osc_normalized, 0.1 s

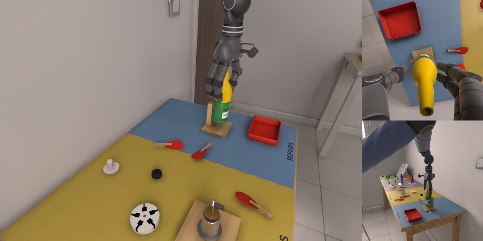R 663 -242 151, 1 0 -100, 33 95 0, 65, tips 0 -44 176, 15 43 178, -15 43 178. Base. Camera 535 401 436, 34 -77 -54, -91 -41 1

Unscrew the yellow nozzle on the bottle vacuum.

[0.003, 0.004, -0.001, 0.003, -0.006, -0.217, 0.14, 0.000, 0.000, 0.000, 0.000, 0.000, 0.000, 0.000, 0.000, 0.000, 0.000, 0.000, 0.000]
